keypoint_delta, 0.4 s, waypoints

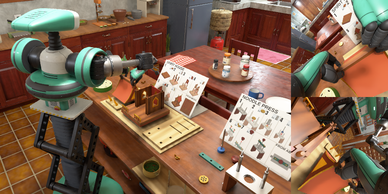R -84 818 1582, -27 90 34, -79 0 -62, 2, tips 16 36 124, 17 60 125, 6 45 63, -10 43 56, -20 38 54. L -169 818 1688, -3 100 4, -79 0 -62, 3, tips 16 -34 124, 17 -59 125, 6 -46 63, -10 -42 56, -20 -38 54. Base. Camera 986, 0 51 86, 100 0 0

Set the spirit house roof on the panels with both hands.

R471378495509500503513500512t502527488i504474488m500500500r500499500l501500500 L488377508503501507498501497t502473488i504527487m500501501r500500500l501500500 B500500500
